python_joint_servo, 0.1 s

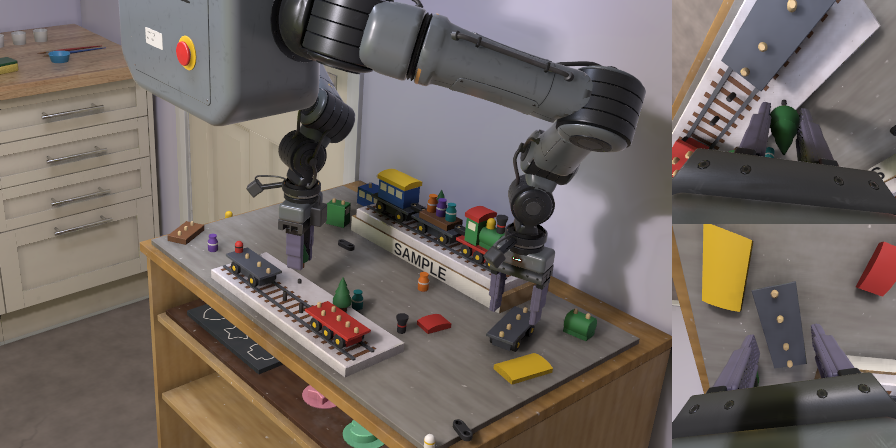R joints 72 48 -111 97 -57 -16 119, 409 -285 73, 0 0 -100, -30 96 0, 64. L joints 66 15 -119 119 -70 -36 133, 201 64 85, -1 0 -100, 87 50 -1, 33. Torso joints 760. Base. Camera -706 -1137 871, 58 70 -43, 78 -62 4
right.servo_j([1.253, 0.843, -1.936, 1.696, -0.993, -0.277, 2.082])
right.gripper.move(0.064)
left.servo_j([1.156, 0.256, -2.069, 2.069, -1.217, -0.631, 2.322])
left.gripper.move(0.033)
torso.move(0.760)
base.move(0.000, 0.000, 0.000)

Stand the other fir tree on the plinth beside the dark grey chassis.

right.servo_j([1.216, 0.820, -1.941, 1.643, -0.955, -0.280, 2.050])
left.servo_j([1.132, 0.258, -2.080, 2.027, -1.181, -0.644, 2.273])
left.gripper.move(0.027)
